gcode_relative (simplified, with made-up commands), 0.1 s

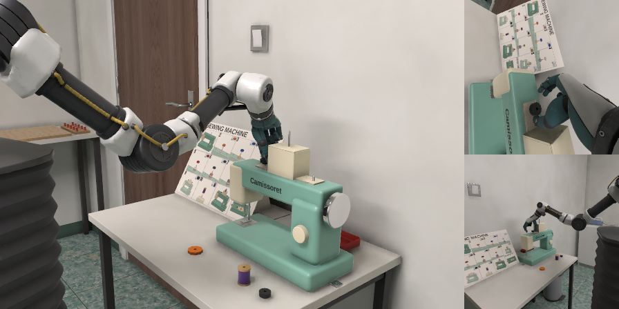R 628 -367 257, 11 -21 -97, 89 46 0, 52, tips 9 12 124, 24 80 125, 6 79 125, -10 41 66, -21 39 59. Base. Camera -428 -879 559, 84 49 -24, 51 -86 1

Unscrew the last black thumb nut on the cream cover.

G91 G1 X-5.3 Y-1.6 Z0.2 A0.0 B0.0 C0.0 S44.7
M100 (thumb) 0.7 1.3 -0.3
